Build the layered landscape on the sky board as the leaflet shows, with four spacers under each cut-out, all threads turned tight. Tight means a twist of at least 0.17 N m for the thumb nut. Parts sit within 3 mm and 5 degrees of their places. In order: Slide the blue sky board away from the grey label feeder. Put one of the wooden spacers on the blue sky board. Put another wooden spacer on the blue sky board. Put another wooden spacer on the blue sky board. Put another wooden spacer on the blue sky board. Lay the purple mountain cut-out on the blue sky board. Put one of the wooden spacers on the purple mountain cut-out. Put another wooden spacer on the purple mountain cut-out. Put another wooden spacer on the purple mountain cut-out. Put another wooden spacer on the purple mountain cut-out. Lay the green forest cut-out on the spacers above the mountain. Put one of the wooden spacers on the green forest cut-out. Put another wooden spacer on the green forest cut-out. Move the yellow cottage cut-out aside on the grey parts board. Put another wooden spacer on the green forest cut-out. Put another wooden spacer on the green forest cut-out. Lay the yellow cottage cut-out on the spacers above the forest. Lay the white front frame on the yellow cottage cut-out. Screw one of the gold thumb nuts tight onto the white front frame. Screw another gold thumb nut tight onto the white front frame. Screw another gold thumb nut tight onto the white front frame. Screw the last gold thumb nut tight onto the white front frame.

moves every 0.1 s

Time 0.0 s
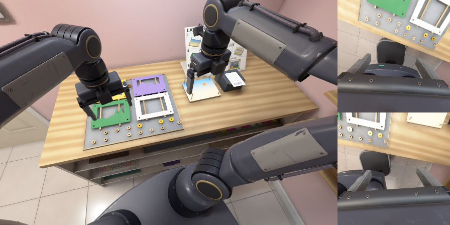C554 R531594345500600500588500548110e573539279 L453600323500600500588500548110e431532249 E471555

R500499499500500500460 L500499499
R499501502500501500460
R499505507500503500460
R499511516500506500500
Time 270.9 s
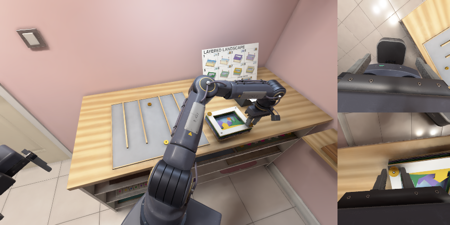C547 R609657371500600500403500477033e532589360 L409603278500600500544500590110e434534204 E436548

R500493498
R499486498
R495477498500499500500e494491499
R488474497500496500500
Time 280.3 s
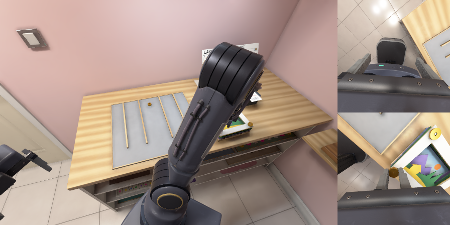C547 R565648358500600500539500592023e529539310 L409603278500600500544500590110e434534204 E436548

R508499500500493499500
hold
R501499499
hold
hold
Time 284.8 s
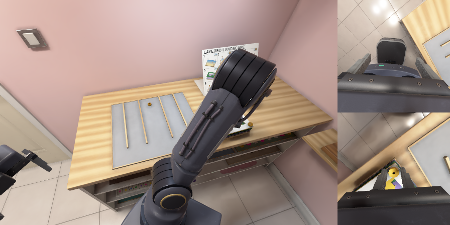C547 R568657358500600499404500527033e536543312 L409603278500600500544500590110e434534204 E436548

R500500499500496500500
R500500499500477500500
R500499499500457500500
R500499499500447500500
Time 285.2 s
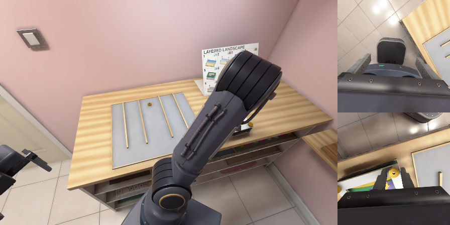C547 R568657358500600499401500484033e538543311 L409603278500600500544500590110e434534204 E436548

R500499499500445500500
R500499499500445500500
R500499499500445500500
R500500499500445500500
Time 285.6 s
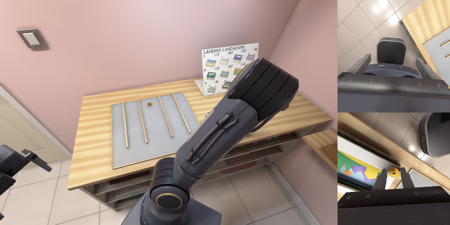C547 R568657358501600500445500417033e543545306 L409603278500600500544500590110e434534204 E436548

R500500499500446500500
R500499499500445500500
R500499499500446500500
R500499499500446500500
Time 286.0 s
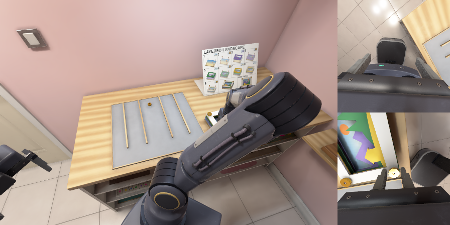C547 R568657358501600501515500401033e551548300 L409603278500600500544500590110e434534204 E436548

R500499499500447500500
R500499499500446500500
R499500499499447500500e522519485
R499500499500446500500
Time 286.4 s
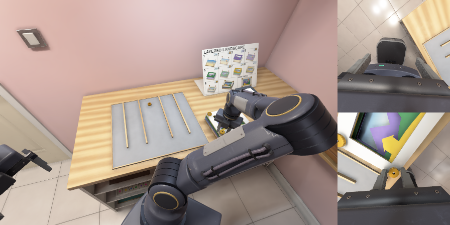C547 R568656358500600501587500452033e560554293 L409602278500600500544500590110e434534204 E436548

R500499499500446500500
R500499499500446500500
R499499499500446500500
R499499499500445500500
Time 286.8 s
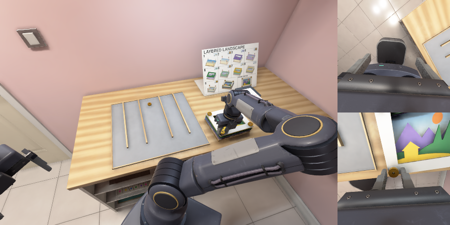C547 R568656358499600501595500531033e567563287 L409602278500600500544500590110e434534204 E436548

R500500499500446500500
R500500499500445500500e515522493
R499499499500446500500
R499499499500446500500
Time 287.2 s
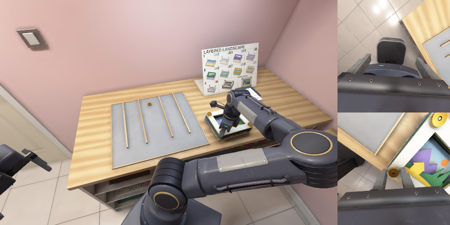C547 R568656358499600500542501591033e573572284 L409602278500600500544500590110e434534204 E436548

R500499499500445500500
R500499499501445500500e511522496
R500499499501447500500
R500500499500446500500
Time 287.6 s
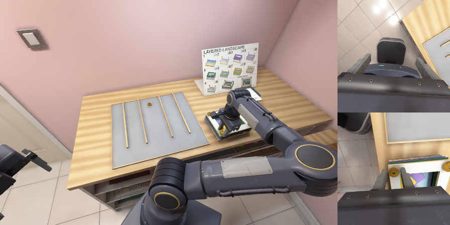C547 R568656358499600500461500592033e578581282 L409602278500600500544500590110e434534204 E436548

R499499499500450499500
R499499499500469500500
R499499499500488500500
hold
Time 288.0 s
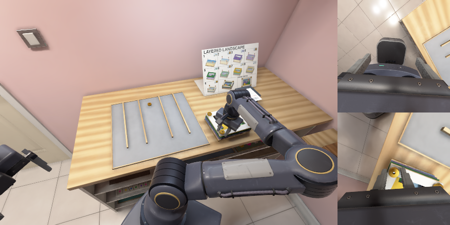C547 R568656358500600499430500571033e579584282 L409602278500600500544500590110e434534204 E436548

R500499500500500500467
hold
hold
hold
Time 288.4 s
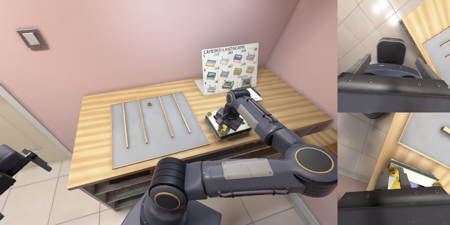C547 R568656358499600499430500571023e579584283 L409602278500600500544500590110e434534204 E436548

hold
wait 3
R499499499500523500500e499497499
R499499499500546500500
R499499499500554500500
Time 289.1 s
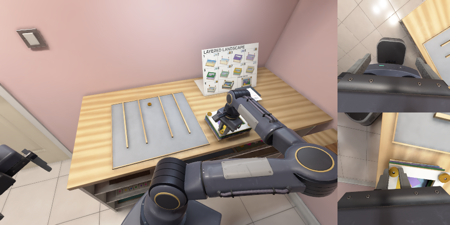C547 R568656358499600499458500591023e578582283 L409602278500600500544500590110e434534204 E436548

R499499499500554500500
R499499499500554500500e492483503
R499499499500555500500
R499499499500554500500
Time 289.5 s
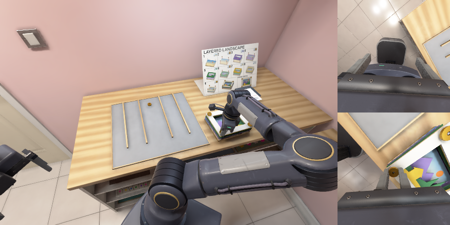C547 R568657358499600500528500596023e574574284 L409603278500600500544500590110e434534205 E436548

R499499500500554500500e489482506
R499499500500555500500
R500499500500555500500
R500499500500554500500
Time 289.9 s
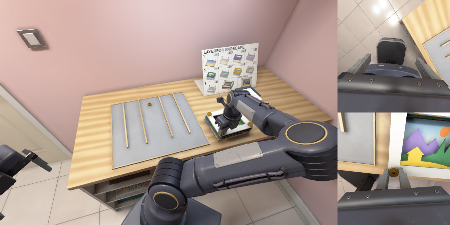C547 R568657358499600501593501536023e569565287 L409603278500600500544500590110e434534205 E436548

R500499500500555500500e484481510
R500499500500555500500
R500499500499555500500
R501499500499554500500
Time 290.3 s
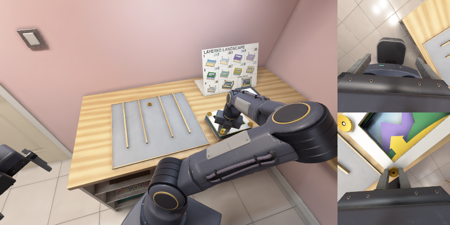C547 R568656358500600501590501456023e562556292 L409602278500600500544500590110e434534205 E436548

R501499500500555499500
R501499500500554499500e481485514
R501499499500553500500
R501500499500554500500
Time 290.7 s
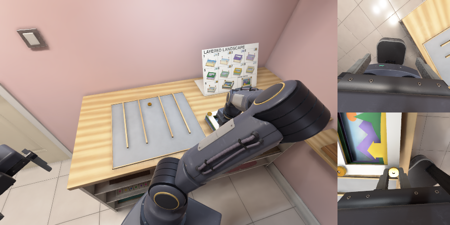C547 R568657358500600500529500404023e553550298 L409602278500600500544500590110e434534204 E436548

R501500499500554500500
R501499499499554499500
R501499499499554499500
R500499499500554500500
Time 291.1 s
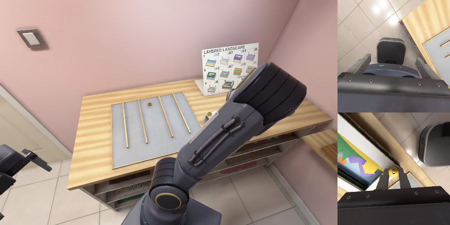C547 R568657358501600500459500409023e545545305 L409603278500600500544500590110e434534204 E436548

R500499499500555500500
R500499498500553500500
R500499498500555500500
R500499498500554500500
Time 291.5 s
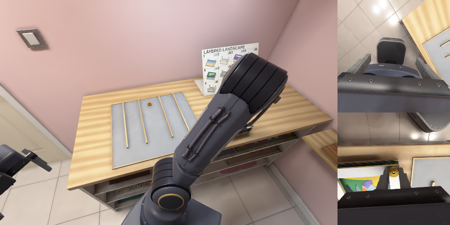C547 R568657358500600500402500478023e539543310 L409602278500600500544500590110e434534204 E436548

R500499498500551500510
R500499498500531500500
R499499499500512500500
hold
